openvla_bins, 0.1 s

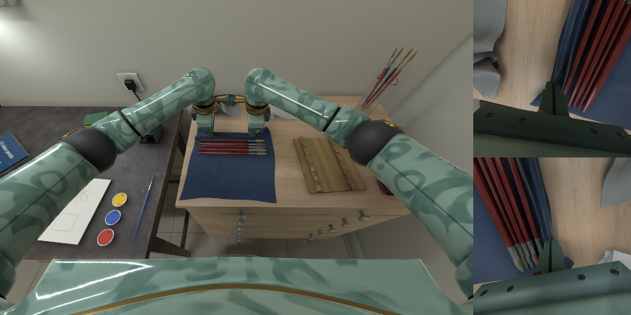R 59 -91 638, 0 47 88, 1 -88 47, 2. L -95 -96 641, 0 46 89, -1 89 -46, 2. Base. Head 0 58. Camera 1338, 0 -53 -85

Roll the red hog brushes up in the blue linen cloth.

128 128 124 133 128 128 7 128 128 124 133 128 128 7 128 128 128 128 128
